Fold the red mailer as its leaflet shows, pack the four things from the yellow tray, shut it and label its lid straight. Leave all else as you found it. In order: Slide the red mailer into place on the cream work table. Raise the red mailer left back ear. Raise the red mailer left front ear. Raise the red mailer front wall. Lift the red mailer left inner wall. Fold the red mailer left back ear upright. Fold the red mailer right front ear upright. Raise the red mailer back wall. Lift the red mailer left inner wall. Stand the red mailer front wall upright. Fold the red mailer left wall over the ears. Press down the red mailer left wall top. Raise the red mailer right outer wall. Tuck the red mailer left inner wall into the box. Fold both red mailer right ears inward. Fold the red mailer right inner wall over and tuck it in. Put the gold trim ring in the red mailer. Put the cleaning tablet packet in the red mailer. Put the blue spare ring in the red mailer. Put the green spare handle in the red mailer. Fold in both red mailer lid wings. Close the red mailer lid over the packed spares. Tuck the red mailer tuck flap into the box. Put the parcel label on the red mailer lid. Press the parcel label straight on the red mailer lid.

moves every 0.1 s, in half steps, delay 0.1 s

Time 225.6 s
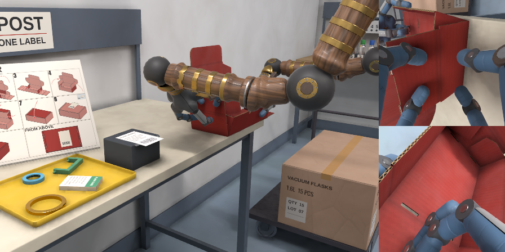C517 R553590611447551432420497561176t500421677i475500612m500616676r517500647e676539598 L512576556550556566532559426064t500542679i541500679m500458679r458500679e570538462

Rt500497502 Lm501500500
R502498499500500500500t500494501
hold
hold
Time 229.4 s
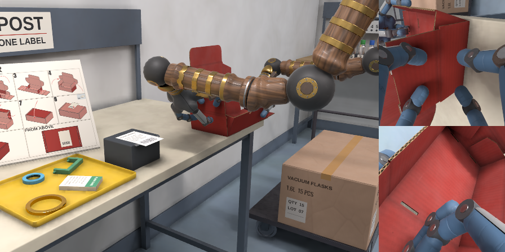C517 R553590611447551432420498561182t500414679i475500612m500616676r517500647e675539599 L512576556550556566532559426064t500542679i541500679m500458679r458500679e570538462

Rt500519498 Lm499500500
Rt500516497
Rt500510500
Rt500501502
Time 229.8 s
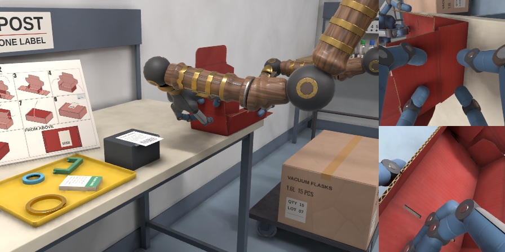C517 R553590611447551432420498560163t500429677i475500612m500612677r517500647e675539599 L512576556550556566532559426064t500542679i541500679m499458679r458500679e570538462

Rt500494503 Lm501501500
hold
Rt500493499
Rt500492498
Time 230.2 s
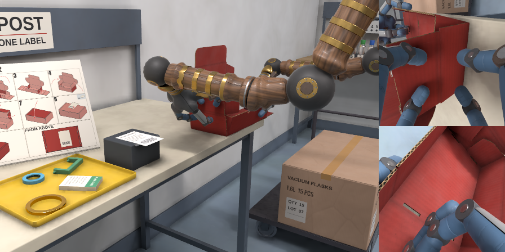C517 R553590611447551432420498560167t500423680i475500612m500610678r517500647e675539599 L512576556550556566532559426064t500542679i541500679m500459679r458500679e570538462

Rt500492497
hold
Rt500502500 Lm500499500
Rt500510502
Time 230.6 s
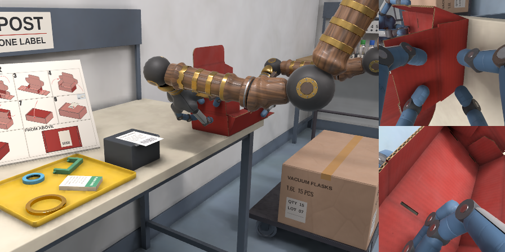C517 R553590611447551432420497561176t500413677i475500612m500609678r517500647e676539598 L512576556550556566532559426063t500542679i541500679m500459679r458500679e570538462

Rt500521502m500495500
Rt500523501m500489503
Rt500525499
Rt500525497
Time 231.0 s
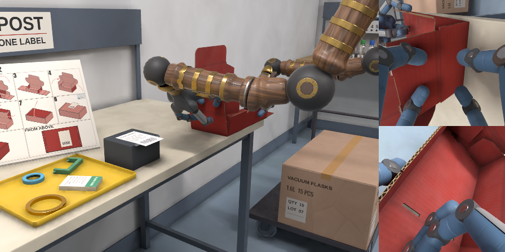C517 R553590611447551432420498560157t500429679i475500612m500606678r517500647e676539599 L512576556550556566532559426064t500542679i542500679m500458679r458500679e570538462

Rt500522497
Rt500513497
Rt500505498
hold
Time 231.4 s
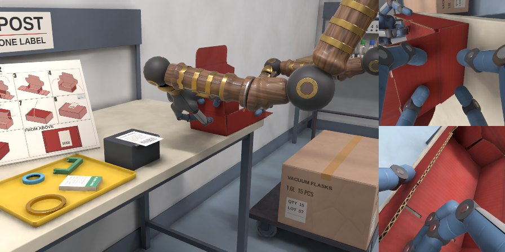C517 R553590611447551432420498560150t500439679i475500612m500609677r517500647e675539599 L512576556550556566532559426064t500542679i541500679m500458679r458500679e570538462

hold
Rt500489500
Rt500484500
Rt500482500
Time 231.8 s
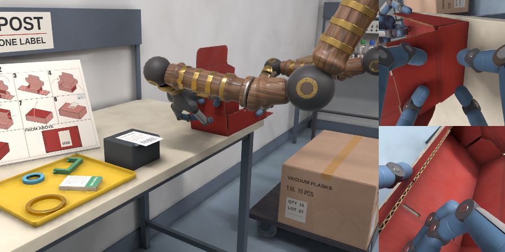C517 R553590611447551432421498561156t500430679i475500612m500605679r517500647e675539599 L512576556550556566532559426064t500542679i541500679m500458679r458500679e570538462

Rt500492500
Rt500505501
Rt500520500
Rt500521500
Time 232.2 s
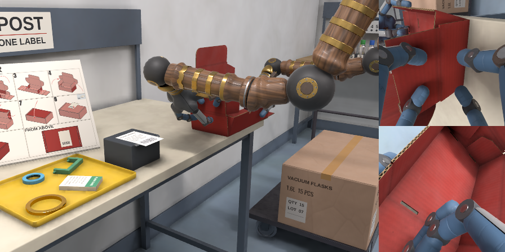C517 R553590611447551432421497561163t500419679i475500612m501602680r517500647e676539598 L512576556550556566532559426064t500542679i541500679m500458679r458500679e570538462

Rt500527497
R502500499t500527496
Rt500525495
Rt500519496
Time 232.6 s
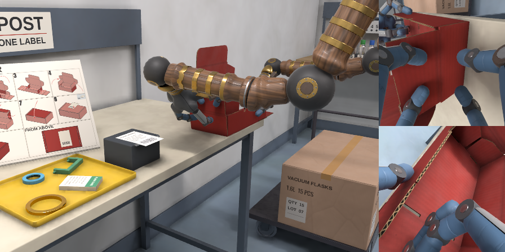C517 R554590611447551432420498560150t500438679i475500612m501607678r517500647e675539599 L512576556550556566532559426064t500542679i541500679m500458679r458500679e570538462

Rt500512497
Rt500505498
hold
hold
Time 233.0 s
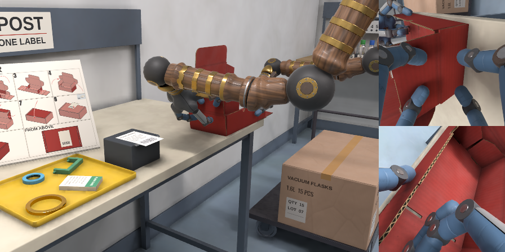C517 R553590611447551432420498560151t500439678i475500612m500610677r517500647e675539599 L512576556550556566532559426064t500542679i541500679m500458679r458500679e570538462

Rt500491501
Rt500488501
Rt500486501
Rt500495500
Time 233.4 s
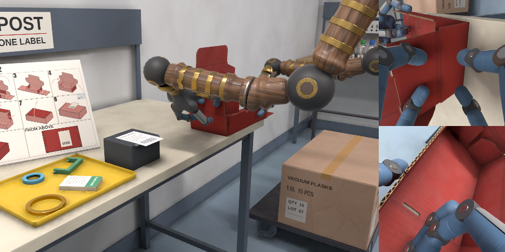C517 R554590611447551432421498561159t500426679i475500612m501605679r517500647e676539599 L512576556550556566532559426064t500542679i541500679m500458679r458500679e570538462

Rt500506500
Rt500512500
Rt500516500
Rt500525498
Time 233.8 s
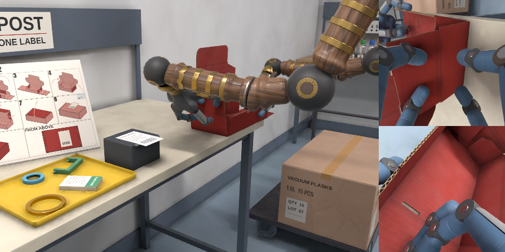C517 R554590611447551432421497561158t500426679i475500612m501603679r517500647e676539598 L512576556550556566532559426064t500542679i541500679m500458679r458500679e570538462

Rt500527496
Rt500527495
Rt500527493
Rt500526493
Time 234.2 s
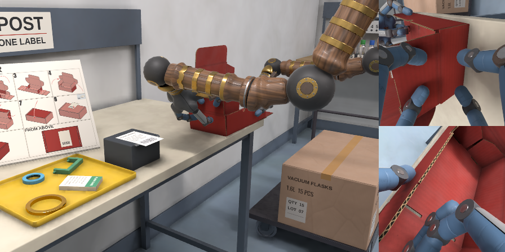C517 R554590611447551432420498560150t500440679i475500612m500610677r517500647e675539599 L512576556550556566532559426064t500542679i541500679m500458679r458500679e570538462

Rt500523493
hold
hold
hold
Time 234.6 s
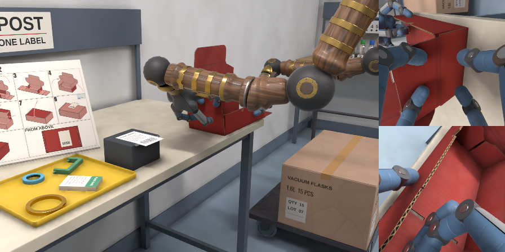C517 R553590611447551432420498560151t500445679i475500612m500615674r517500647e675539599 L512576556550556566532559426064t500542679i541500679m500458679r458500679e570538462

hold
hold
R506498494 L501498502498500501500
R510500493501500502500 L500496504
R513500491 L498496505497500504500
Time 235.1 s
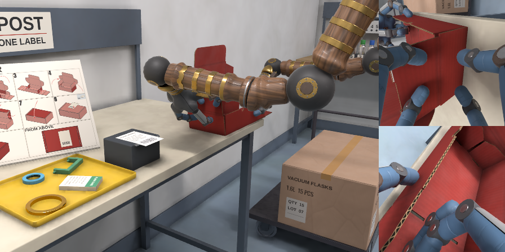C517 R554590610447551432420498561151t500446679i475500612m500616674r517500647e676539598 L512576557550557566532558425064t500542679i541500679m500458679r458500679e570538463

R513500491501500502500 L497496506
R513502491 L498496505498498501500
R510502490501498502500 L501496506496498502500
R507502492 L510492515489500508500e496498500
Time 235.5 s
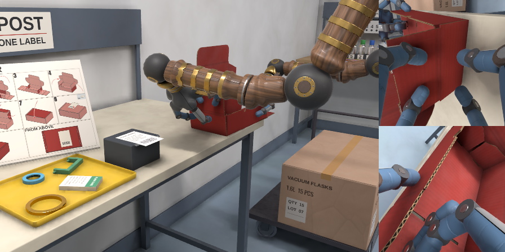C517 R556590609446550433421497561151t500447678i475500612m500618673r517500647e677541594 L511575558549558565531558425064t500542679i541501679m500458679r458500679e569538463

L520486523481500515500
L525484530477500517500
L527484533476500518500i501499500
L526490531477500520500
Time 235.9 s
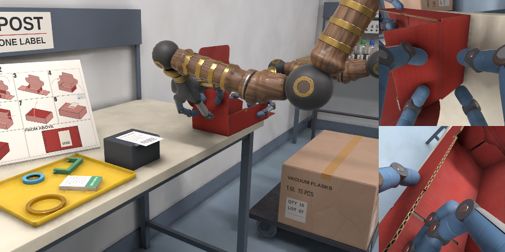C517 R557590608446550432421496561152t500447678i475500612m500618673r517500647e678541593 L514574562543570557527551418063t500542679i541501679m500459679r458500679e569538464

L525498530477500517500i502498500
R501500497501500502500 L523506526477500517500i502498501m501498501
L522512524474500519500i503497501m502497501
L520518521472500520500i504497501
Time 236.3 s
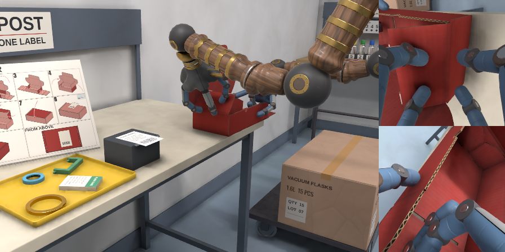C517 R557590608446550432421497561151t500447678i475500612m499618673r517500647e678541593 L518573568532584544521539410062t500542679i540501678m499460678r458500679e569538467

L518520517471502522500i504498501
L514524513469502523500m503497501
L511526508470500521500i504500502
L507518505482500512500m502496502
